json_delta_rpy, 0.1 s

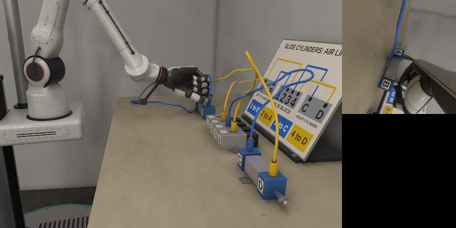R 655 -207 67, 69 -61 -40, 67 75 1, 0, tips 23 51 154, 26 80 156, 9 64 89, -14 60 80, -31 59 73. Base. Camera 244 -1207 332, 24 93 -28, 97 -25 0

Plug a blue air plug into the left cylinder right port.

{"arm": {"position": {"x": -0.4, "y": 0.0, "z": -2.3}, "index": {"index_x": 0.2, "index_y": -1.1, "index_z": -1.1}, "little": {"little_x": 0.5, "little_y": 0.1, "little_z": 1.0}}}
